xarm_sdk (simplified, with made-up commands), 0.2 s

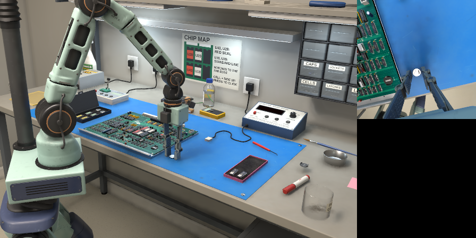R 415 50 22, 1 0 -100, 59 -80 0, 31. Base. Camera 84 -1146 617, 26 90 -35, 96 -28 1
arm.set_servo_cartesian([415.2, 49.9, 21.7, 180.0, -0.4, 36.5])
arm.set_gripper_position(191)
base.move(0.0, 0.0, 0.0)

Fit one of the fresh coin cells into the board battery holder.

arm.set_servo_cartesian([414.4, 52.0, 42.7, 180.0, -0.4, 37.0])
arm.set_gripper_position(192)
base.move(-0.2, 0.0, 0.0)
